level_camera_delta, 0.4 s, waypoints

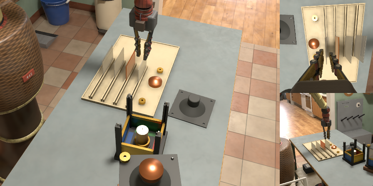R 26 748 933, 1 100 0, -95 1 31, 19. Base. Camera 881, 2 72 69, 100 -2 0

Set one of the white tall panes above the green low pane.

R503542496500500500500 B500500500
